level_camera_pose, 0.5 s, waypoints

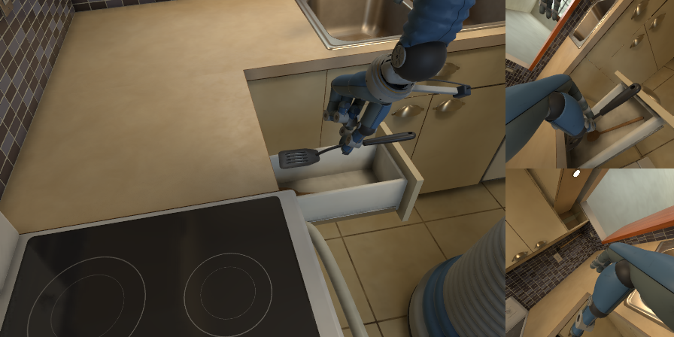R 303 385 1075, -74 38 -56, -64 -15 75, 154, tips 26 -17 196, 37 167 199, 7 168 200, -22 168 194. L 193 607 680, -24 97 -10, 15 -7 -99, 0, tips 26 -62 198, 30 -90 200, 11 -72 101, -19 -69 90. Camera 1535, -4 71 70, 100 5 0
R576596519426538444436485575154t500500500i500500500m500500500r500500500 L548652420476597490515493401000t500500500i500500500m500500500r500500500

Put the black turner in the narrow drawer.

R576596519426538444435485575154 L534674418472594479513482402000t502484495i502517494
